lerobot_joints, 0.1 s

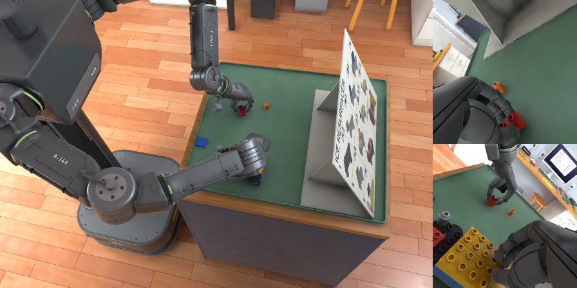R joints 82 23 -93 64 118 -57 -59, 589 -38 91, 0 1 -100, 2 100 1, 8, tips 12 29 104, 21 51 106, 5 49 105, -8 33 55, -18 33 50. L joints 101 27 -134 109 49 -69 129, 517 157 31, 0 1 -100, -87 -50 0, 11, tips 13 -26 104, 20 -50 105, 5 -49 105, -8 -34 51, -17 -33 46. Torso joints 682. Base. Camera 691 -512 958, -21 48 -85, 97 24 -10
{"right_j1.pos": 81.6, "right_j2.pos": 23.1, "right_j3.pos": -93.2, "right_j4.pos": 63.8, "right_j5.pos": 117.8, "right_j6.pos": -57.5, "right_j7.pos": -59.5, "right_grip.pos": 11, "right_thumb_x.pos": 12.5, "right_thumb_y.pos": 29.1, "right_thumb_z.pos": 104.4, "right_index_x.pos": 20.5, "right_index_y.pos": 50.8, "right_index_z.pos": 105.6, "right_middle_x.pos": 5.5, "right_middle_y.pos": 49.5, "right_middle_z.pos": 105.3, "right_ring_x.pos": -8.2, "right_ring_y.pos": 33.4, "right_ring_z.pos": 55.2, "right_little_x.pos": -17.8, "right_little_y.pos": 32.7, "right_little_z.pos": 50.1, "left_j1.pos": 101.2, "left_j2.pos": 26.8, "left_j3.pos": -134.3, "left_j4.pos": 108.6, "left_j5.pos": 49.5, "left_j6.pos": -68.8, "left_j7.pos": 128.7, "left_grip.pos": 13, "left_thumb_x.pos": 13.1, "left_thumb_y.pos": -26.3, "left_thumb_z.pos": 103.8, "left_index_x.pos": 19.8, "left_index_y.pos": -49.7, "left_index_z.pos": 105.2, "left_middle_x.pos": 5.0, "left_middle_y.pos": -49.2, "left_middle_z.pos": 105.0, "left_ring_x.pos": -7.9, "left_ring_y.pos": -33.6, "left_ring_z.pos": 51.2, "left_little_x.pos": -17.2, "left_little_y.pos": -32.8, "left_little_z.pos": 46.3, "t1.pos": 682.0, "forward.pos": 0.0, "left.pos": 0.0, "turn_left.pos": 0.0}

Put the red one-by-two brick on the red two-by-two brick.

{"right_j1.pos": 81.5, "right_j2.pos": 23.1, "right_j3.pos": -93.2, "right_j4.pos": 63.6, "right_j5.pos": 117.8, "right_j6.pos": -57.5, "right_j7.pos": -59.5, "right_grip.pos": 11, "right_thumb_x.pos": 12.2, "right_thumb_y.pos": 28.7, "right_thumb_z.pos": 104.4, "right_index_x.pos": 20.5, "right_index_y.pos": 49.6, "right_index_z.pos": 105.5, "right_middle_x.pos": 5.7, "right_middle_y.pos": 50.3, "right_middle_z.pos": 105.3, "right_ring_x.pos": -8.5, "right_ring_y.pos": 33.4, "right_ring_z.pos": 56.0, "right_little_x.pos": -17.3, "right_little_y.pos": 32.7, "right_little_z.pos": 49.6, "left_j1.pos": 103.5, "left_j2.pos": 27.8, "left_j3.pos": -133.3, "left_j4.pos": 110.3, "left_j5.pos": 51.5, "left_j6.pos": -69.8, "left_j7.pos": 127.2, "left_grip.pos": 0, "left_thumb_x.pos": 14.9, "left_thumb_y.pos": -42.3, "left_thumb_z.pos": 98.2, "left_index_x.pos": 18.3, "left_index_y.pos": -40.8, "left_index_z.pos": 102.2, "left_middle_x.pos": 4.6, "left_middle_y.pos": -40.6, "left_middle_z.pos": 101.1, "left_ring_x.pos": -7.9, "left_ring_y.pos": -33.6, "left_ring_z.pos": 49.2, "left_little_x.pos": -17.2, "left_little_y.pos": -32.8, "left_little_z.pos": 44.3, "t1.pos": 682.0, "forward.pos": 0.0, "left.pos": 0.0, "turn_left.pos": 0.0}
